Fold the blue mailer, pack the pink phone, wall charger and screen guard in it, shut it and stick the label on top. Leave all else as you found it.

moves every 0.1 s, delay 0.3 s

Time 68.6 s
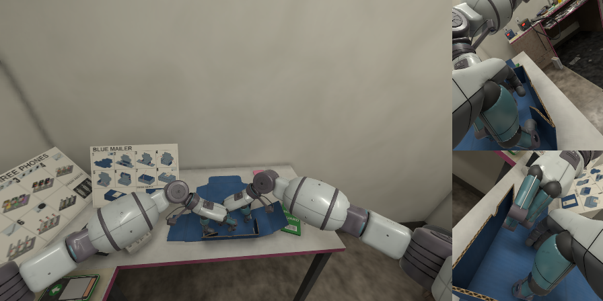C531 R508661375498600509400498502079t522505653i530602654m506605654e619601301 L493656357524597499403524505033t524479637i524405639m508445593e375612285 E499531

Rt500499500i500507501 L478473489499493491500e471492471
Rt500499500 L482478501499494494500
Rt500501500i500507501 L484489521499496501500
Ri501508501 L484500540499497507500
Rt500502500 L484507550498498511500
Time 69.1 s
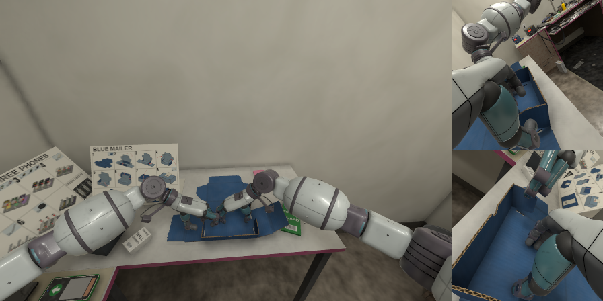C531 R508661375498600509400498502078t522506653i530603654m506605654e619601301 L476646356532595501405532499033t524479637i524405639m508445593e361605274 E499531

Ri501508501 L483510553498498513500e519487535
Rt500502501 L483512552499499513500e521486535
Rt499503501 L485514551500499512500e523489533
Rt499503501i500508501 L489521546500499509500e525496527
Rt499504500 L493530537e523503519
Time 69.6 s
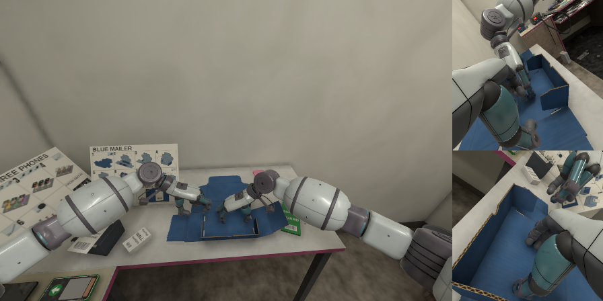C531 R508661375498600509400498502077t522507653i530605655m506605654e619601300 L467646372521598501402521495033t524479637i524405639m508445593e367602284 E499531

L497536525
Rt499504500 L499537514
Rt499504500 L500533506
Rt499505500 L499525503
Ri500508499 L499516503
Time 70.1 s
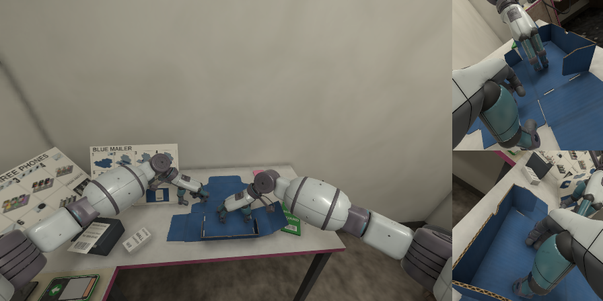C531 R508660375498600509400498502077t522508653i530605655m506605654e619601300 L462658392509600500401509494033t524479637i524405639m508445593e380602297 E499531

Rt499506500 L500509503
hold
Ri501507500 Lt499500500
Rt499507500
L501505504
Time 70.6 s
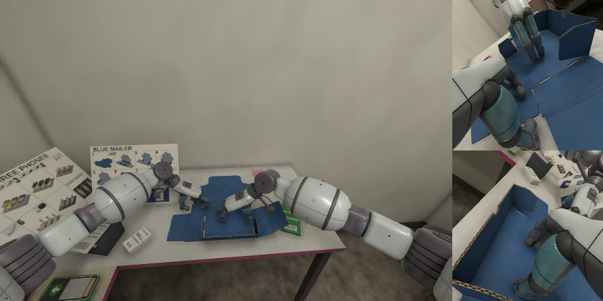C531 R509661375498600509400498502077t521509653i529606655m506605654e619601301 L461666393509600501401509493033t524478637i524405639m508445593e381604296 E499531

L504503504
Rt499508500 L506503504
L507503504t500501501
Rt499508501 L506503504
Rt499508501i501506501 L506503504
Rt499509501 L505504503
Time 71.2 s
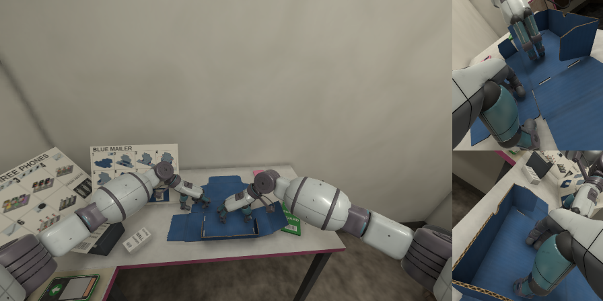C531 R509661375498600509400498502077t521509653i530606654m506605654e619601300 L463666393508600501401508494033t523478637i524405639m508445593e382605297 E499531

L504505503t500498499
Ri501506500
Rt499510500 Lt500497499
Lt500496499
L503504503t500496498
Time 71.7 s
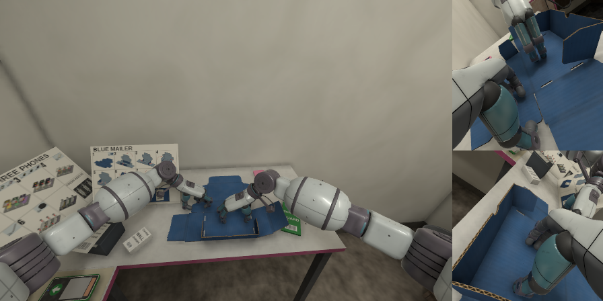C531 R509661375498600509400498502076t522509654i530605655m506605654e620601301 L465665393508600501401508493035t524481638i524405639m508445593e383605298 E499531

Rt499511500 L503501503t500495498
L504497503
Rt499511499 L505493503
Rt499512499 L508488503t499494497e498493503
L512484503
Ri500505501 L517482503t499493497
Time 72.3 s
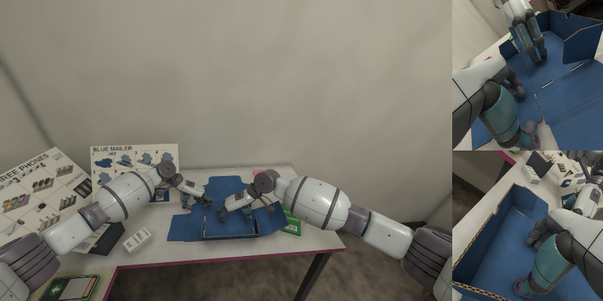C531 R509660375499600509400499502076t522509654i530606654m506605654e620601300 L465664393508600501401508493035t524481638i524405639m508445593e383604297 E499531

Rt499510500 L521484503t499493497
L525489504t499493497
Ri501506501 L526494504
Rt500506500 L526498504499500498500
Rt500504500 L526501505500500497500t500499501
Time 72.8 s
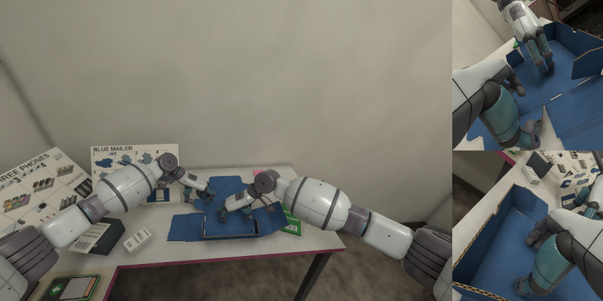C531 R509661375498600509400498502072t521512653i530605654m506605654e620601301 L470654394508600501401508493032t523477637i524405639m508445593e383601300 E499531

Rt500503500 L524503505500500495500t500501501e511505504
Rt500502500 L524505505500500492500t500502502e510509501
L522509505500500489500t500502501e511515497
Rt500501501i500505500 L520515504500500488500t500502501e512520494
Rt500501501 L517520505500500488500
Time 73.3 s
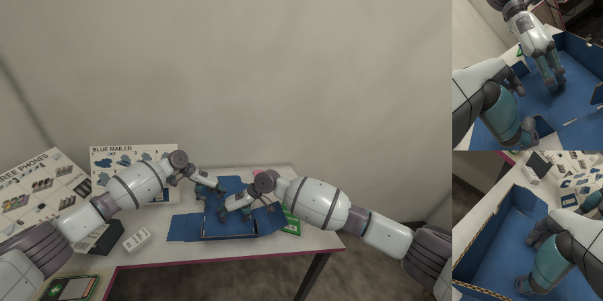C531 R509660375498600509400498502070t521515653i530606655m506605654e619601300 L484651394513599501401513493029t523475636i524405639m508445593e389602304 E499531

Rt500500501 L514524504501500489500t500502501
Rt500499500 L509523504501500491500
Rt500499500 L505514503
hold
Rt500498500i501507500 Lt501501500
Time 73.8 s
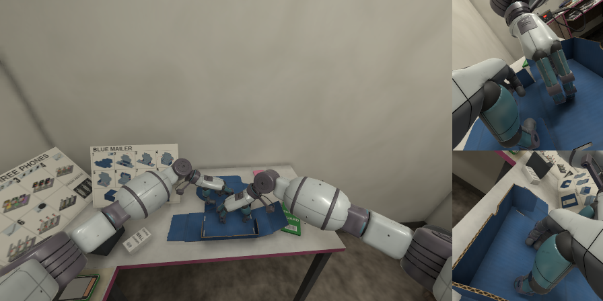C531 R508661375499600509400498502071t521514653i530605655m506605654e619601301 L493657395530595502405530494032t523477637i524405639m508445593e395611301 E499531

hold
Rt500497501
hold
Rt500497501i500508501 L499505503
Rt500496500
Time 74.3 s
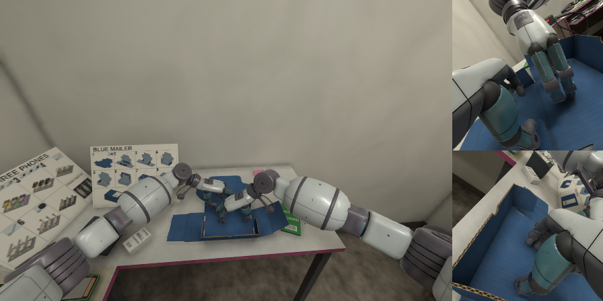C531 R508661375498600509400498502072t521513653i530604654m506605654e619601301 L495659395534594503406534494033t524479637i524405639m508445593e396613300 E499531

Rt500495500
hold
Rt501495500i501509500
Rt501494500i501510500 L499502503499500501500
L494491503499500506500t499500500
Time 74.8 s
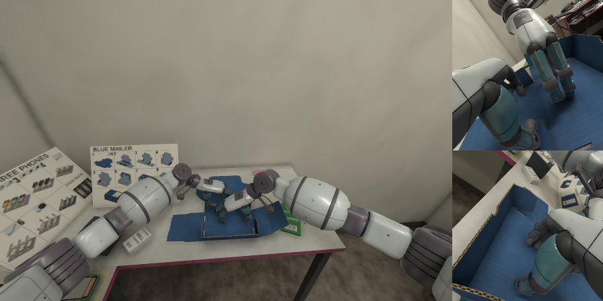C531 R508660375498600509400498502071t521513653i530604655m506605654e619601301 L494659395534594503406534494033t524479637i524405639m508445593e396613300 E499531

Rt501493500 L487477503499500511500
Ri500511500 L478470503499500514500
L473475500498500515500e480467510
Rt500492500 L469481496498500512500e477473503
Ri500512499 L468486491498500508500e474482494
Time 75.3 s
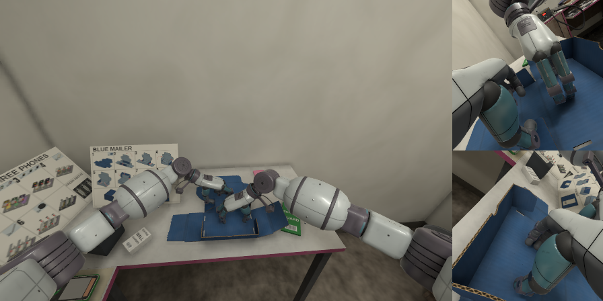C531 R508660375498600509400498502072t522513653i530604655m506605654e619601301 L491653395524597503403524494033t523479637i524405639m508445593e393609302 E499531

Rt500491500 L466495480499500504500e468492482
L465501471e463497472
Rt500490500i500512500 L465504466e462498467
L465505466
Rt501490500i500513500 L465507469
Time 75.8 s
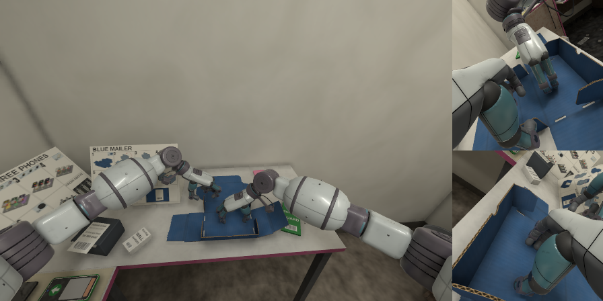C531 R508660375499600509400499502072t521513653i530604654m506605654e619601301 L474644387508600502401509493033t523479637i524405639m508445593e380597300 E499531

Rt501489500 L464510473
L461517483
Ri501514500 L459525493
Rt501489500 L465531501e490502485
Ri501514500 L475534503e495504491
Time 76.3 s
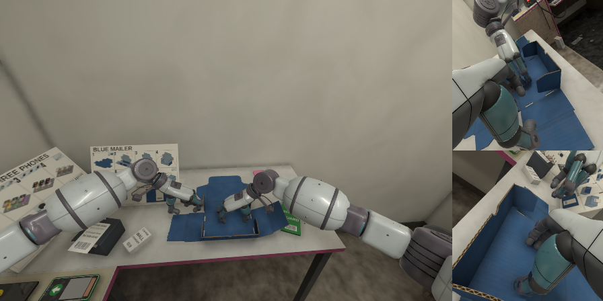C531 R508661375499600509400499502072t521512653i530604654m506605654e619601301 L456646370509600502401509493033t523479637i524405639m508445593e362596282 E499531

L486534503
L495532503
Ri500514500 L500525503
Rt500494499 L500519503
Rt500495499i500515500 L500510504
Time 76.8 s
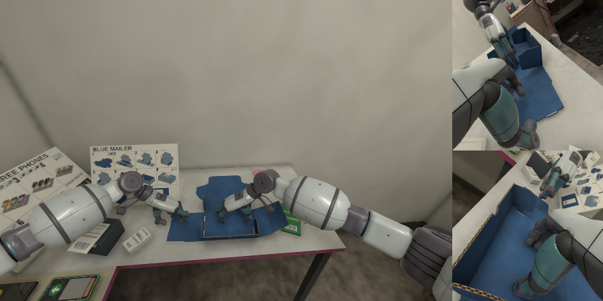C531 R508660375499600509400498502077t522508654i530605654m506605654e619601301 L442660368509600501401509493033t523479637i524405639m508445593e357598274 E499531

hold
Rt500496500 L501506503499500500500t500500501
Rt500496500
Rt500497500i501515499
L503505502t501500501
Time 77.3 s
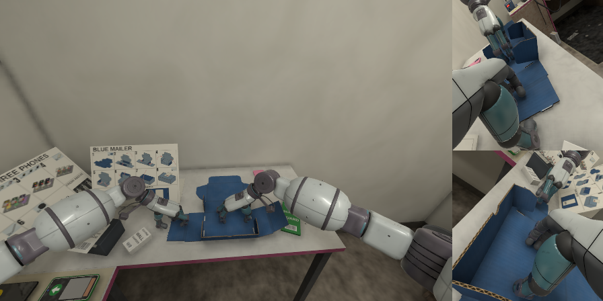C531 R508660375498600509400498502077t521508653i530605655m506605654e619601301 L442666368508600501401508493033t523479637i524405639m508445593e358600274 E499531

L505504502
Rt500498500 L507503502
Rt500498501 L508504503
L508504503
Rt500499501i501514499 L507504503
L505504503
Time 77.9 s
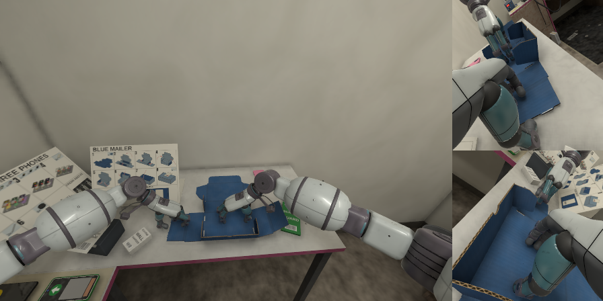C531 R509660375498600509400498502077t521508653i530606655m506605654e619601300 L443665368508600501401508493033t523479637i524405639m508445593e358601274 E499531

hold
hold
Rt499500500 L503502503t500497499
L504499503
Rt500501500 L504496504
L504493503t500496498
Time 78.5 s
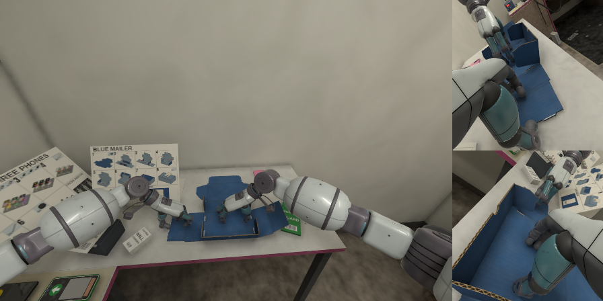C531 R509660375499600509400498502076t522509654i530606655m506605654e620601301 L446665368508600501401508493035t524480638i524405639m508445593e359601275 E499531

L505488503500500498500
Rt499502500 L507482503t500495498e498492503
L511478503t500495497e499491505
Ri500513499 L513478504499500498500t499494497e500493506
Rt499502500 L514480504
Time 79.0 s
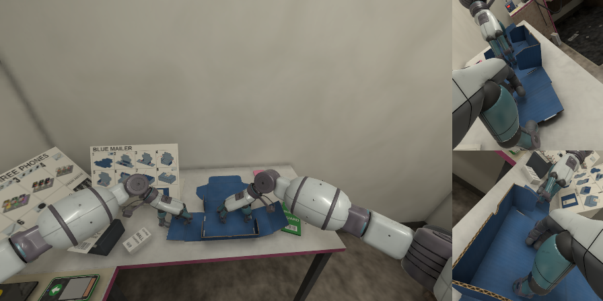C531 R509660375498600509400498502076t522509653i530606655m506605654e620601300 L446661368509600501401509493035t524481638i524405639m508445593e359600275 E499531

Rt499502500 L515480504499500498500
Ri501512500 L516480504500501498500
Rt500502500 L517481504500501497500
Ri501511500 L518482505t500499500
Rt500503501 L519484505499500498500
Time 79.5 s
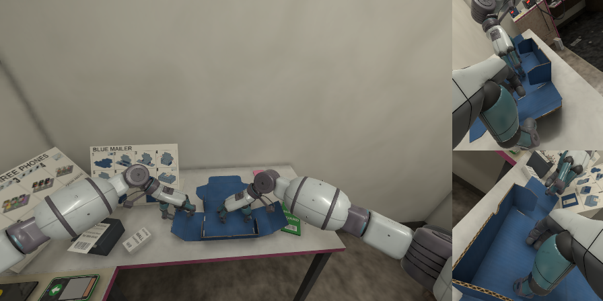C531 R509661375499600509400499502076t521510653i530607654m506605654e619601301 L452649368511599501401511493031t524477636i524405639m508445593e358596278 E499531

L520485505499500498500t500500501
Rt499503501 L521486505499500497500
Ri500510500 L522488505500500497500t500500501
L521491505e507499509
Rt499504500 L513496505500500498500e504498506
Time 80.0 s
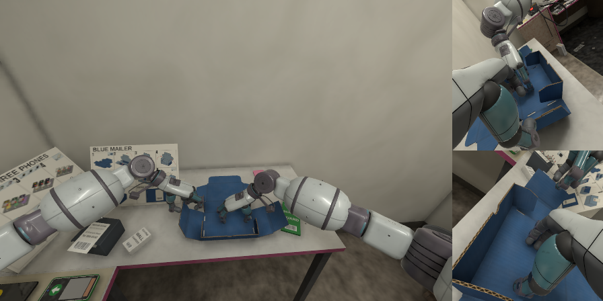C531 R509661375499600509400498502076t522510653i530607654m506605654e619601301 L461639369514599501401514494031t523477636i524405639m508445593e361596282 E499531

hold
hold
Ri501509501 L499503503499500500500
Lt500500499
hold
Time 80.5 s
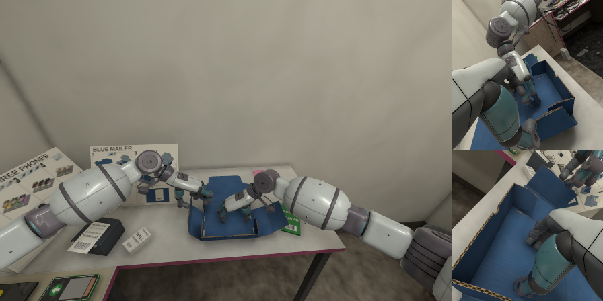C531 R509661375499600509400499502076t521510653i530607654m506605654e619601301 L469634369518598502402518494032t523478637i524405639m508445593e363596285 E499531

Rt499505500 L500504504t501500500
hold
hold
Ri501509499 L499503505
hold
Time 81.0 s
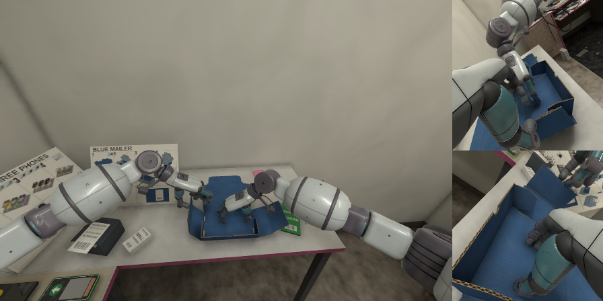C531 R509661375498600509400498502076t521510653i530606655m506605654e619601300 L469634369518598501402518494033t523479637i524405639m508445593e363595285 E499531

Rt499506500
hold
Ri500508500 Lt499499500
L491507504
Ri500507500 L475513503500500502500
L464518499500499501500
Rt500506500 L463518493502498499500
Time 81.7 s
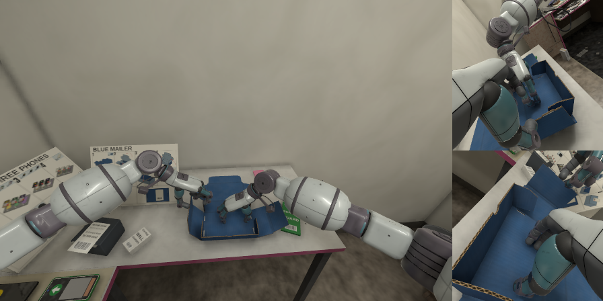C531 R509661375498600509400498502076t521510653i530607654m506605654e619601301 L469634370518598501402518494033t524479637i524405639m508445593e364595285 E499531

Ri501506500 L477518484504498498500
Rt500507500 L497517476506498499500
L516519471506498501500e487501478
L526521470505499503500e492502486
Rt500508501 L531523470505499504500t500501500
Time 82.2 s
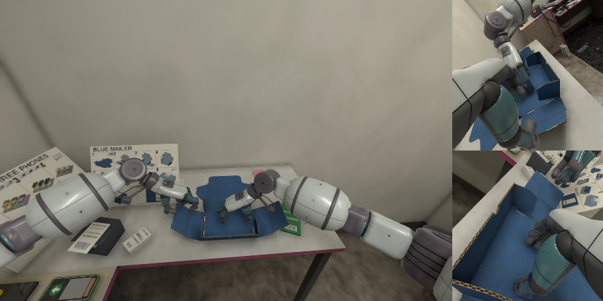C531 R509661375499600509400498502076t521509653i530606654m506605654e620601300 L455640366518598505402518492033t523478637i524405639m508445593e356595274 E499531

Ri500505501 L532524470505500504500
L532523471505500504500
Rt499508500 L531523471505500504500
L529525478504499503500
Rt500509500 L524527490
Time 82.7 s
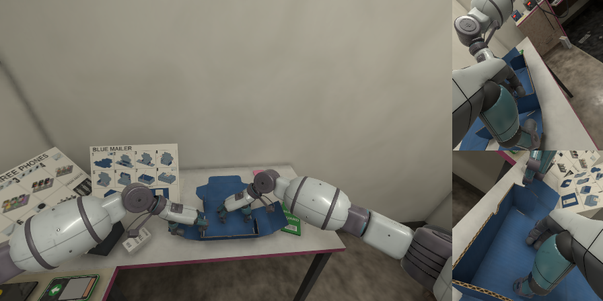C531 R509660375499600509400499502076t521510653i530606654m506605654e619601301 L469650348511598517401513492033t523479637i524405639m508445593e353599266 E499531

Ri501505501 L520529500500500501500
Rt500509500 L517530506
L513525509
L507515514t500499500
L504510518
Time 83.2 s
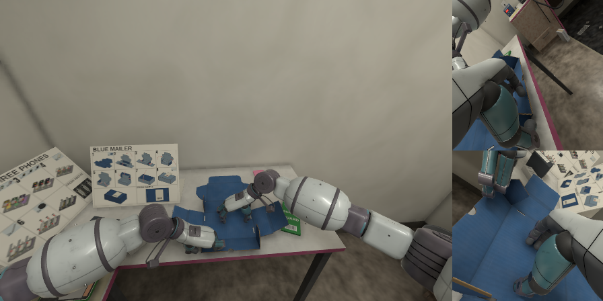C531 R509660375498600509400498502076t521510653i530606655m506605654e619601301 L482662340507597522401509491033t523479637i524406639m508445593e359608268 E499531

Rt500510500i501505500 L503510522t496497500
Rt501509500 L503510525t493496500m500501499
Ri502506500 L503509526t491496501i500499501
L502509522t490495501
Rt502506500 L503509516t489495501
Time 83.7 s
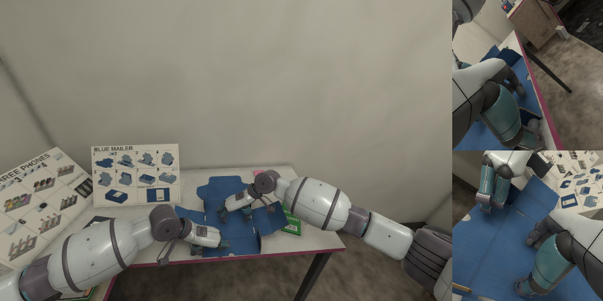C531 R509661376498600510400498502074t520511653i529605655m506605654e620601301 L484665345506597522401508491035t531481637i524406639m508445593e363610271 E499531

L503509507t488494501
Rt502503500 L504508500t487493500
Ri502507500 L504507495500501498500t486493500
Rt502501500 L504504493t488492500m500500501
Rt501500500 L503495493e494495497
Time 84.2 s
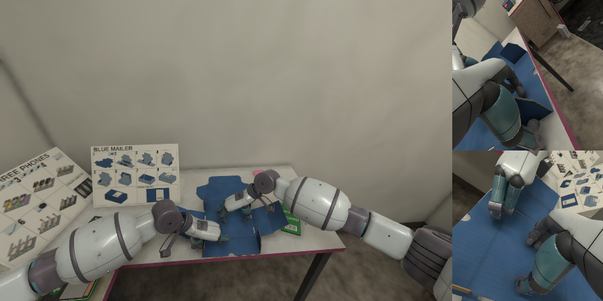C531 R509660375499600510400498502070t521515653i529605655m506605654e620601301 L484665349505597522401508491036t529481637i524405639m508446592e364610273 E499531

Rt501499501 L501483496t497492499
Rt501499501i501508501 L496472502499501498500t501491498
Rt500498501 L487469510498501498500t502491497i500501499m501501500
Rt500497501 L477471519496500497500t503494497
Rt500495501 L470473526495500497500t507503500
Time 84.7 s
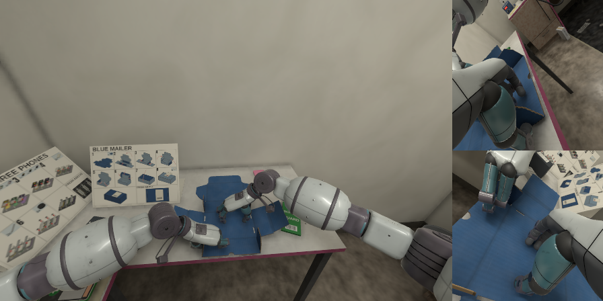C531 R509660375499600509400498502070t522515653i530605654m506605654e620601300 L484662344507597522401509491035t513480639i524405640m508445593e361608270 E499531

Rt500494500 L467475529493501496500t508506501
Rt500493500 L467475530493501496500m499500500
Rt500493500 L468476530493500496500t503504501
Rt500492500i500509500 L468476530494500497500
Ri500510500 L474482525495500498500t500501500
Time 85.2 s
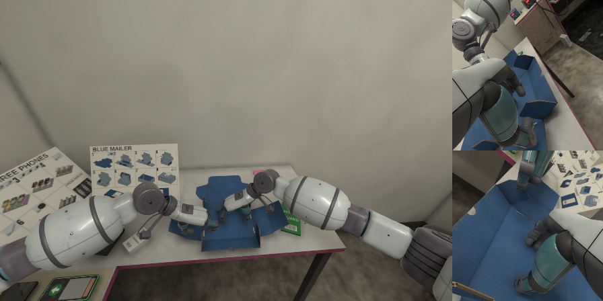C531 R508660375499600509400498502070t522515654i530604655m506605654e619601301 L473646351512598516401513492029t521475636i524406639m509446593e356599271 E499531

Rt499491500 L487492514
Rt499491500 L497501506499500500500
Rt499490500i501511500
hold
Rt500489500i501512500 L503503501499496500500
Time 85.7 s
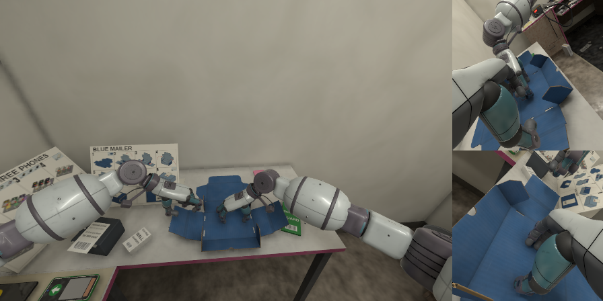C531 R508660375498600509400498502070t522514653i530603655m506605654e619601300 L460635362517598507402518491032t524478637i524406639m508446593e354594273 E499531

L508502496499488499500
Rt499488500i501513500 L512502492499482498500e489494486
L514501490499480498500
Rt499488499i501514499 L514501491499480498500
Rt500489499 L515502491499480498500
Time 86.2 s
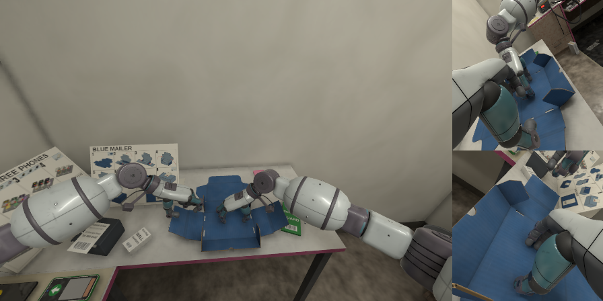C531 R508660375498600509400498502070t522514653i530603655m506605654e619601300 L462635360517598508404518480032t523478637i524406639m508446593e353594272 E499531

L514502491499481499500
Rt500492500i501514500 L514501491499481499500
Rt500494500 L514501492499480498500
Rt500496500 L513504492499480498500
Rt500497500 L512507492500480498500
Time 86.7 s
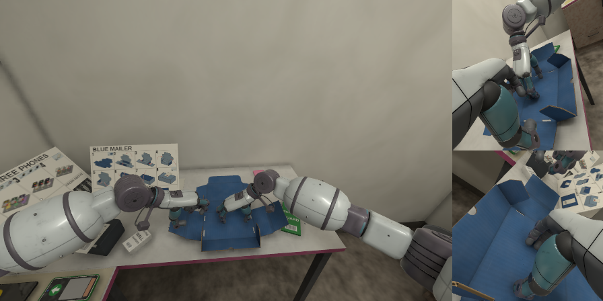C531 R508661375498600509400498502078t521507653i530605654m506605654e619601300 L470634353515598513419520445032t523478637i524406639m508446593e349594265 E499531

Rt500498500 L511510493501480499500
L511512493502480499500
Rt500499501i500513500 L510512493502480500500
Rt500500501 L511513493502480500500
L511513494502480500500
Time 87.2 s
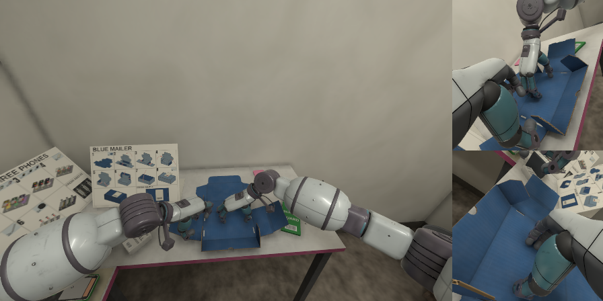C531 R509660375498600509400498502078t521507653i530605654m506605654e619601300 L475636349513597518441523422032t523478637i524406639m508446593e353603262 E499531

L511514494502480500500
Rt501501500 L511514493502480500500
L511514493501480500500
Rt501502500i501513499 L511514493501480500500e537534496
L509517496502483501500
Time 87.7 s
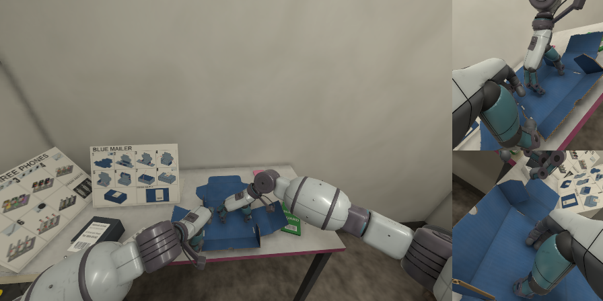C531 R509660375498600509400498502077t521508653i530606655m506605654e619601300 L481641344507596527475527407032t523478637i524406639m508446593e368625257 E499531

Rt501502500 L507523499502487501500
Rt500502500 L504531502501492501500
Rt500503500i501511500 L502535504501495501500
L501533506501498501500e503507490
L500528509501499500500e501503494
